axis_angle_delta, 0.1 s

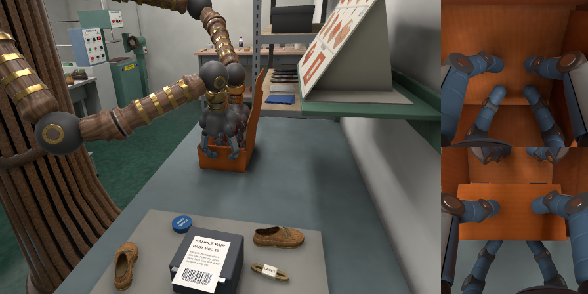R 658 27 82, 0 34 -94, 70 -68 -24, 62, tips 0 -41 179, 45 0 179, 0 41 179, -41 0 179. L 667 178 21, 0 0 -100, -70 72 0, 45, tips 0 32 179, 33 -1 179, 0 -33 179, -32 0 179. Base. Camera 855 -794 500, -22 87 -44, 97 23 -4

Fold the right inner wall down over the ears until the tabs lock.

right position: 0.1 0.2 -1.0; rotation: -1.00 0.00 0.00 5.0; gripper: 6.0; thumb: 0.0 0.5 0.0; index: -0.4 0.0 -0.1; middle: 0.0 0.2 0.0; ring: 0.5 0.0 0.0
left position: -0.2 0.0 -1.2; rotation: 0.75 -0.36 -0.55 0.3; gripper: 5.3; thumb: 0.0 0.3 0.2; index: 0.2 0.0 0.2; middle: 0.2 -0.4 0.2; ring: -0.2 -0.2 0.1
base: 0.0 0.0 0.0
